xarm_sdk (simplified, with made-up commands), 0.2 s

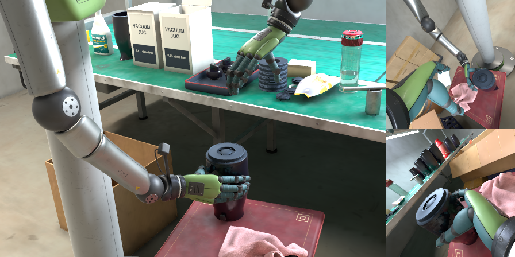R 408 1 590, 36 90 -25, 93 -38 -1, 96, tips 16 -22 119, 21 117 118, 4 118 118, -12 115 117, -28 109 99. L 495 -20 857, -1 -1 -100, 84 55 -1, 96, tips 15 17 120, 21 -107 124, 4 -112 123, -13 -112 119, -28 -109 99. Camera 567 -1081 1244, -19 89 -42, 98 18 -7
right.set_servo_cartesian([408.3, 1.4, 589.6, -178.7, -75.3, 66.6])
right.set_gripper_position(850)
right.move_thumb(16.0, -22.3, 118.8)
right.move_index(21.2, 117.4, 118.5)
right.move_middle(3.6, 117.8, 118.5)
right.move_ring(-12.5, 114.7, 116.9)
right.move_little(-27.6, 108.8, 99.2)
left.set_servo_cartesian([494.6, -19.5, 857.2, -179.3, 0.4, 123.2])
left.set_gripper_position(850)
left.move_thumb(14.9, 17.1, 120.4)
left.move_index(21.0, -106.8, 123.7)
left.move_middle(4.1, -111.8, 122.9)
left.move_ring(-12.6, -111.7, 119.0)
left.move_little(-28.1, -108.5, 99.4)

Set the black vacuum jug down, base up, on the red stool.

right.set_servo_cartesian([406.1, -5.5, 590.6, -178.6, -75.3, 66.4])
right.move_thumb(16.1, -32.0, 111.5)
right.move_index(20.7, 127.0, 108.9)
right.move_middle(3.7, 125.7, 111.9)
right.move_ring(-12.5, 125.3, 109.4)
right.move_little(-30.4, 122.2, 87.4)
left.set_gripper_position(847)
left.move_thumb(15.0, 18.0, 119.8)
left.move_index(21.3, -111.1, 121.5)
left.move_middle(4.2, -111.8, 123.0)
left.move_ring(-12.5, -111.1, 118.9)
left.move_little(-28.6, -110.6, 97.7)
